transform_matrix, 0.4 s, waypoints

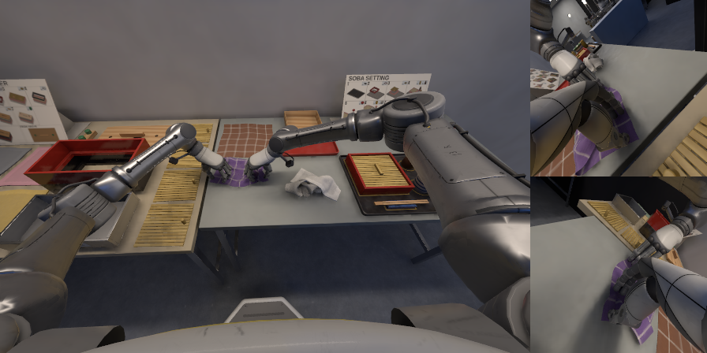R 641 -3 838, 7 0 -100, -7 100 0, 37, tips 14 24 134, 25 77 135, 7 77 135, -11 77 131. L 646 174 838, 3 -1 -100, 25 97 0, 37, tips 14 -24 134, 25 -77 135, 7 -77 135, -11 -78 131. Base. Head -3 50. Camera 134 -3 1453, 64 -3 -77, -5 -100 0
right matrix: -0.995 -0.069 0.073 0.641 -0.069 0.998 0.000 -0.003 -0.073 -0.005 -0.997 0.838; gripper: 0.037; thumb: 0.014 0.024 0.134; index: 0.025 0.077 0.135; middle: 0.007 0.077 0.135; ring: -0.011 0.077 0.131
left matrix: -0.968 0.250 0.034 0.646 0.249 0.968 -0.010 0.174 -0.036 -0.001 -0.999 0.838; gripper: 0.037; thumb: 0.014 -0.024 0.134; index: 0.025 -0.077 0.135; middle: 0.007 -0.077 0.135; ring: -0.011 -0.078 0.131
base: 0.000 0.000 0.000
head: -0.051 0.873

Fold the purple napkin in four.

right matrix: -0.995 -0.068 0.073 0.641 -0.069 0.998 0.000 -0.004 -0.073 -0.005 -0.997 0.832; thumb: 0.014 0.023 0.134
left matrix: -0.968 0.250 0.034 0.646 0.249 0.968 -0.010 0.174 -0.036 -0.001 -0.999 0.833; middle: 0.007 -0.078 0.135
head: -0.050 0.873
